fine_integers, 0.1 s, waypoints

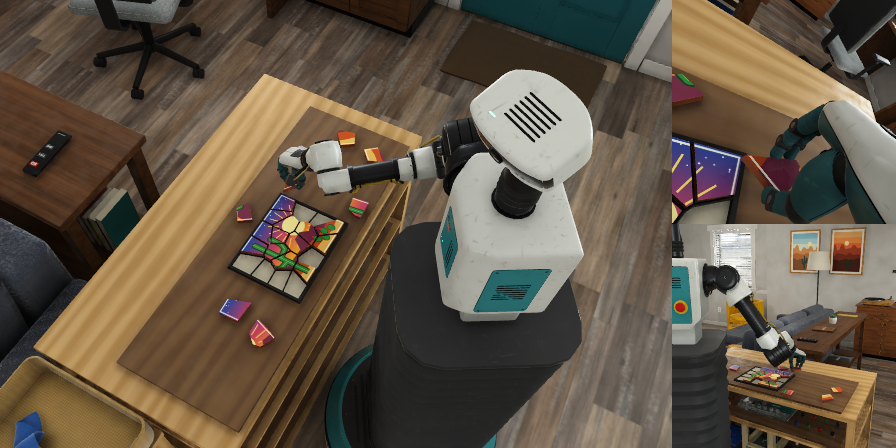R 363 -487 81, 4 -3 -100, 70 -71 5, 30, tips 15 20 124, 23 61 125, 7 70 126, -10 42 56, -22 42 51. Base. Camera 299 522 1428, -3 -54 -84, -100 4 2
36254,-48651,8119,28706,11736,480,3038,1503,1999,12435,2345,6111,12546,676,6962,12555,-981,4229,5597,-2203,4176,5067,0,0,0

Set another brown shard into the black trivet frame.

37100,-47788,8081,27807,13681,682,1612,1596,3265,12228,2244,5402,12342,575,6353,12350,-996,4202,5601,-2157,4142,5062,-18,-63,-9
